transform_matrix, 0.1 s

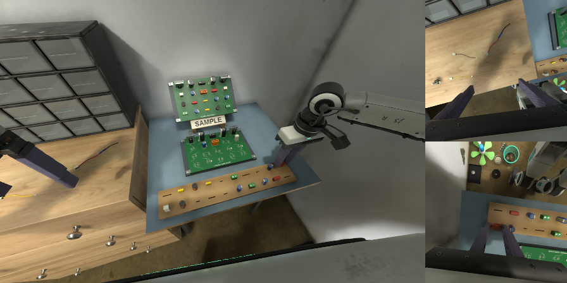R 394 -306 892, 0 0 -100, -12 99 0, 36. L 330 350 1036, 0 0 -100, 0 -100 0, 128. Base. Head -8 49. Camera 147 -11 1331, 65 -9 -75, -14 -99 0
right matrix: -0.992 -0.122 0.002 0.394 -0.122 0.992 0.002 -0.306 -0.002 0.002 -1.000 0.892; gripper: 0.036
left matrix: 1.000 -0.003 0.002 0.330 -0.003 -1.000 0.002 0.350 0.002 -0.002 -1.000 1.036; gripper: 0.128
base: 0.000 0.000 0.000
head: -0.140 0.854

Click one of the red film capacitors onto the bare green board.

right matrix: -0.992 -0.123 0.002 0.394 -0.123 0.992 0.002 -0.306 -0.002 0.002 -1.000 0.882
left matrix: 1.000 -0.003 0.001 0.330 -0.003 -1.000 0.002 0.350 0.001 -0.002 -1.000 1.036
